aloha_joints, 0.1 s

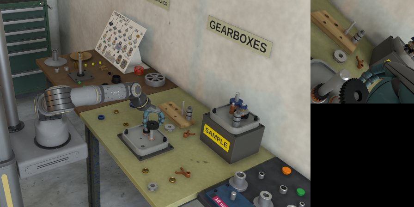R joints 105 56 94 124 -82 43 38, 445 -167 104, 0 -2 -100, 99 -16 0, 50, tips 13 7 104, 20 69 105, 5 70 105. Torso joints 537. Base. Camera -259 -1198 947, 49 71 -51, 84 -54 6
[1.825, 0.980, 1.642, 2.162, -1.440, 0.757, 0.663, 0.62, 0.013, 0.007, 0.104, 0.020, 0.069, 0.105, 0.005, 0.070, 0.105, 0.537, 0.000, 0.000, 0.000]

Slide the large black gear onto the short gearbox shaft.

[1.802, 0.988, 1.581, 2.184, -1.514, 0.718, 0.717, 0.44, 0.014, 0.017, 0.104, 0.019, 0.064, 0.105, 0.005, 0.066, 0.104, 0.537, 0.000, 0.000, 0.000]
